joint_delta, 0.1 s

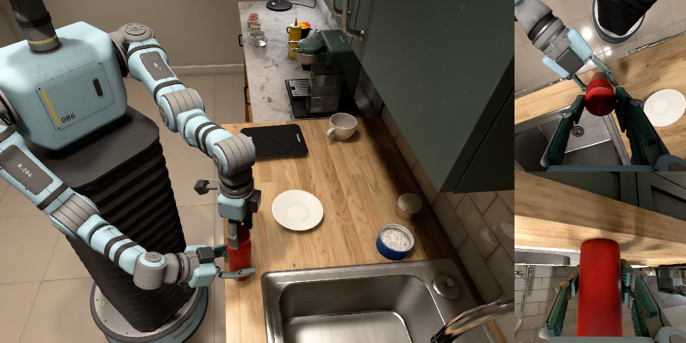R joints 32 -11 61 49 -64 -71, 547 58 957, 39 81 -44, -90 44 0, 54. L joints 78 -18 30 -4 -108 41, 543 50 1082, 0 0 -100, -41 91 0, 49. Torso joints 429. Camera 870 -276 1730, -46 54 -71, 76 65 0

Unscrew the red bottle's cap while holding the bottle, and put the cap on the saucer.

R500500499499500501491 L503502504501494497491
